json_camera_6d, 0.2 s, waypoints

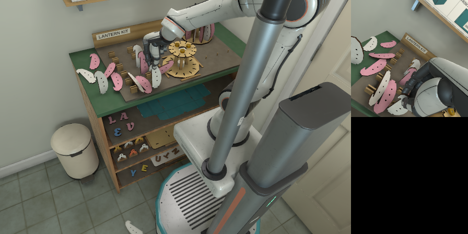R -101 -240 1108, -7 66 75, -50 -68 54, 1, tips 22 56 176, 33 79 178, 9 77 178, -14 57 88, -30 57 79. Base. Camera 1699, 7 -65 -75
{"arm": {"position": [-0.101, -0.240, 1.108], "rotation": [-0.865, 0.335, -0.373, -0.496, -0.676, 0.544], "gripper": 0.001, "thumb": [0.022, 0.056, 0.176], "index": [0.033, 0.079, 0.178], "middle": [0.009, 0.077, 0.178], "ring": [-0.014, 0.057, 0.088], "little": [-0.030, 0.057, 0.079]}, "base": [0.000, 0.000, 0.000]}

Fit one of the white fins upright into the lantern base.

{"arm": {"position": [-0.099, -0.253, 1.092], "rotation": [-0.865, 0.335, -0.373, -0.497, -0.677, 0.544], "gripper": 0.000, "thumb": [0.023, 0.073, 0.170], "index": [0.032, 0.071, 0.175], "middle": [0.008, 0.069, 0.174], "ring": [-0.014, 0.058, 0.084], "little": [-0.030, 0.058, 0.076]}, "base": [0.000, 0.000, 0.000]}
